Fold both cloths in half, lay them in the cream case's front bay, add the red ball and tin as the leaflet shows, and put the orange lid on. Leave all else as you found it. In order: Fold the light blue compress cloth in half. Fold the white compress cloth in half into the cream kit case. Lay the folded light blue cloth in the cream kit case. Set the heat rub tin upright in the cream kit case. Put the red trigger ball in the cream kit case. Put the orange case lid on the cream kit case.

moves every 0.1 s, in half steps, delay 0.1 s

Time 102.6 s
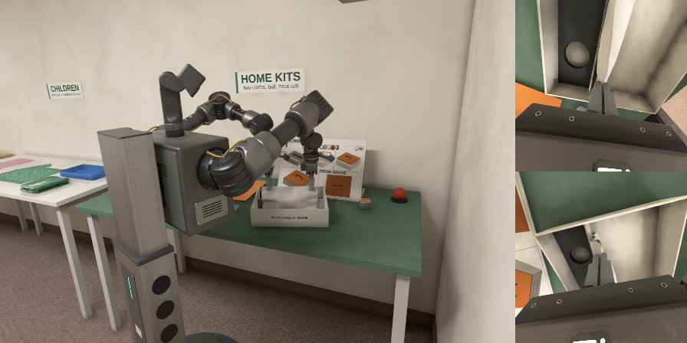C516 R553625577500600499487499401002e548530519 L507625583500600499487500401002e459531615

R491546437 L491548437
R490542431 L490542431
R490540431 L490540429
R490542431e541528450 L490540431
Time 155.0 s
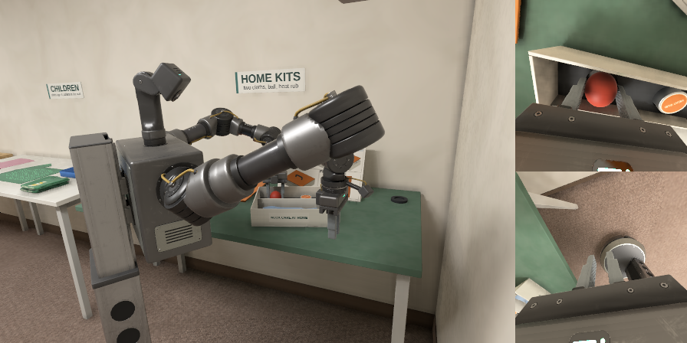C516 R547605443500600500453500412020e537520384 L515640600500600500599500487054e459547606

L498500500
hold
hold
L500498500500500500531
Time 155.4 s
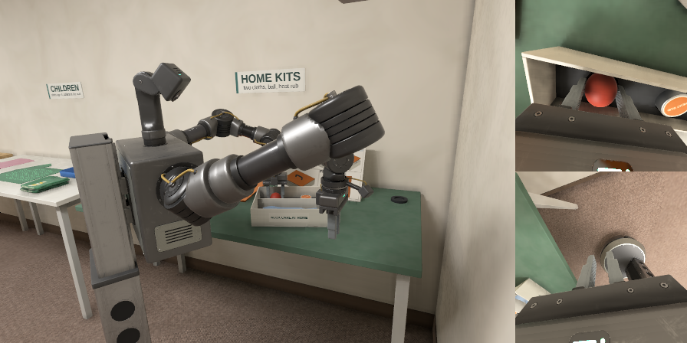C516 R547605443500600500453500412020e537520384 L515640600500600500599500487054e459547606

hold
L500496500
L500496500
hold
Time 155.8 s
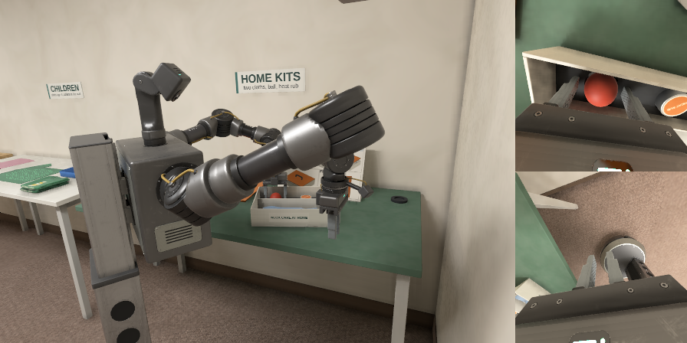C516 R547605443500600500453500412020e537520384 L515640600500600500599500487085e459547606

hold
hold
L500474500
L498448500
L496414503e485444496
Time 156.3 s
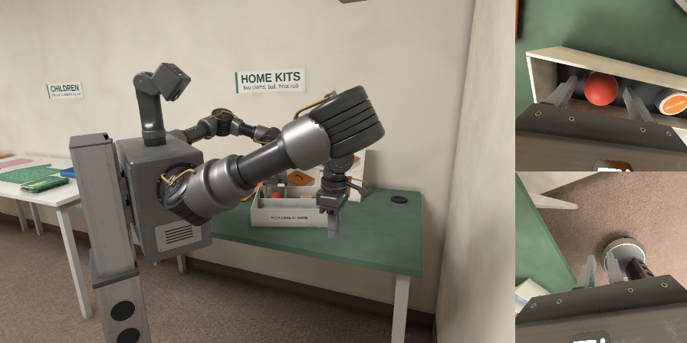C516 R547605443500600500453500412020e537520384 L515636600500600500599500487085e458544606

L489404510e475434497
L471414537498504500500
L450440562498508500500
L433474584498512500500
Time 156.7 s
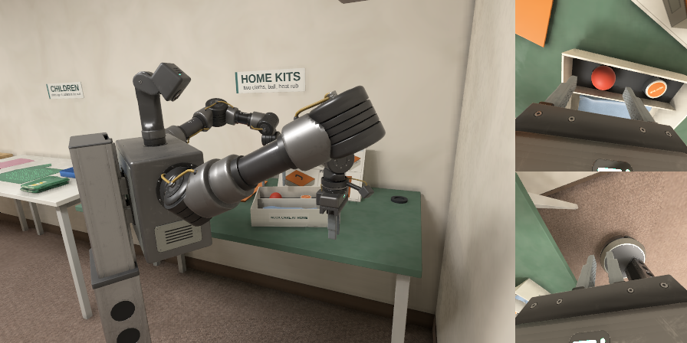C516 R547605442500600500453500412020e537520384 L511620606500600500599500484085e451534608

L426492591500512500500
L425504594500512500500
L426504591500512500500
L426506591500512500500e438500529
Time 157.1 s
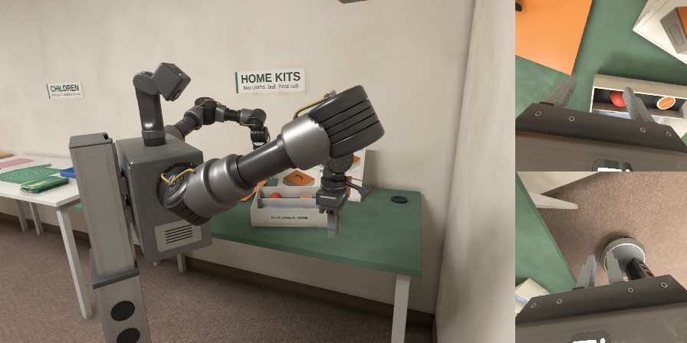C516 R547605443500600500453500412020e537520384 L497620623501600499597499477085e438534616

L425506594500512502500
L425506594502512502500
L425504594502512500500
L424504592502512500500
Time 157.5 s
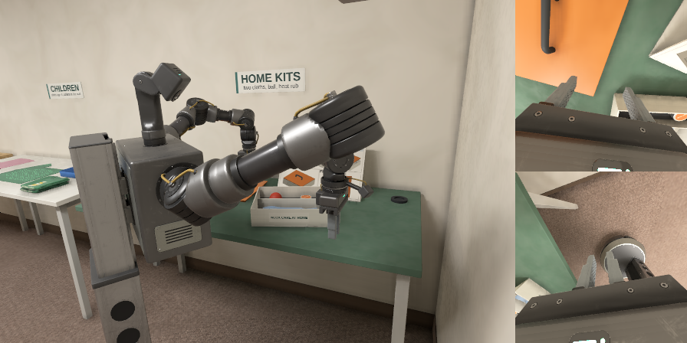C516 R547605443500600500453500412020e537520384 L483621641500600500595500469085e427535620

L426504591500512500500
L428504589500510500500
L433506584500510500500
L443504569502508500500
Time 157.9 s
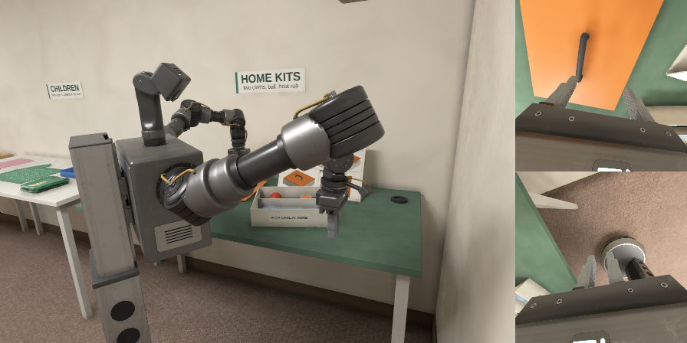C516 R547605443500600500453500412020e537520384 L469622657500600499593499462085e420537623

L459504550502508500500
L478500527
L492500511
hold
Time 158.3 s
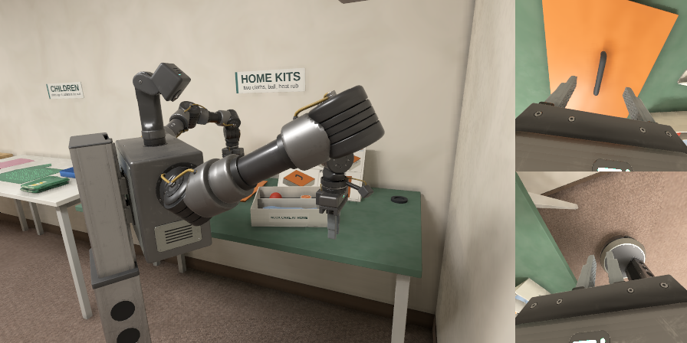C516 R547605443500600500453500412020e537520384 L464622664501600500591499459085e419538623

hold
hold
hold
L495518497500498502466
L493536493500496502500
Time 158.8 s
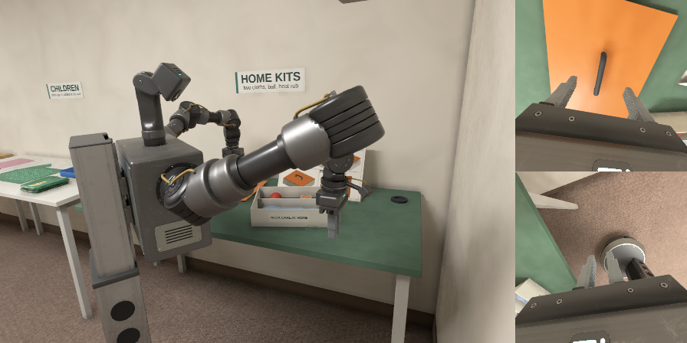C516 R547605443500600500453500412020e537520384 L464623664500600500591500459085e419538623

L491552491e486536512
L493556493500496500500e486546514
L493556497
L498554498
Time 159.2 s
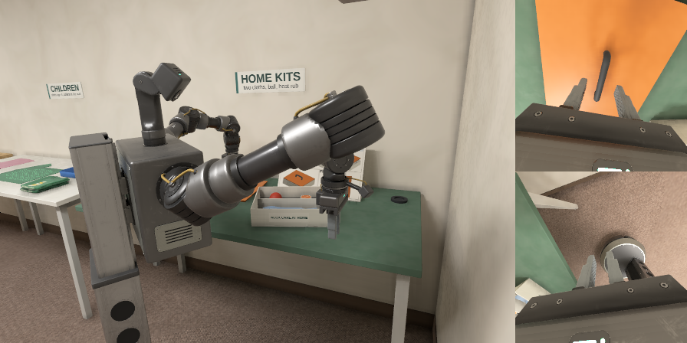C516 R547605443500600500453500412020e537520384 L462633663499600500592501461051e417546626

L500546500
L500540498e497530505
L500524500e499526504
L498512500
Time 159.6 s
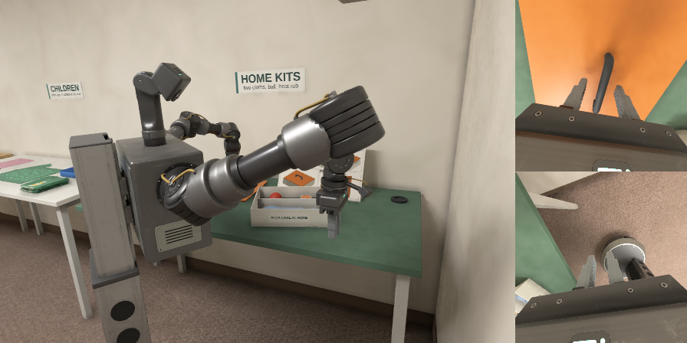C516 R547605443500600500453500412020e537520384 L462641662499600500592501461051e417551627

hold
hold
hold
hold
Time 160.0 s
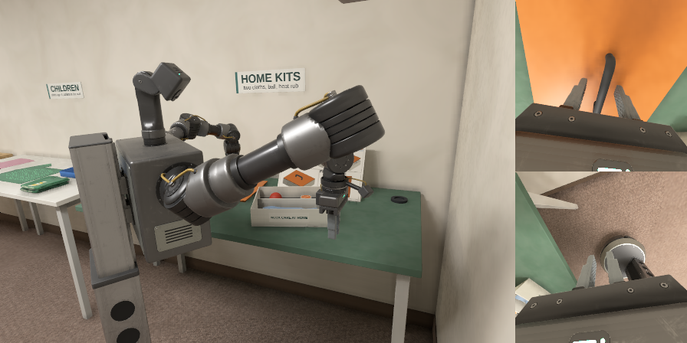C516 R547605443500600500453500412020e537520384 L462641663500600500592500461051e417552627

L500498500500500500460
L500500500500500500460
L500500500500500500460
L500500500500500500462
hold
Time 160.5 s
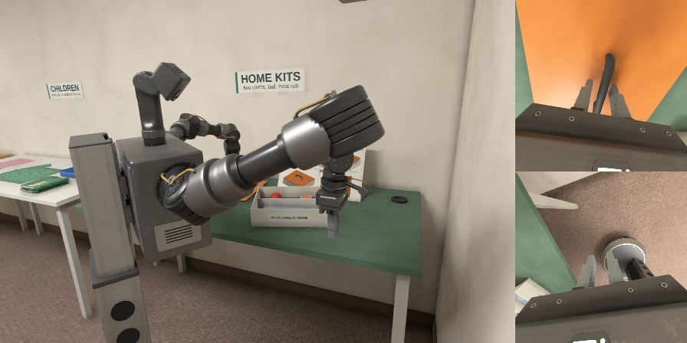C516 R547605443500600500453500412020e537520384 L462641663500600500592500461017e417552627

hold
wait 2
L500474500
L500444500
L502406498
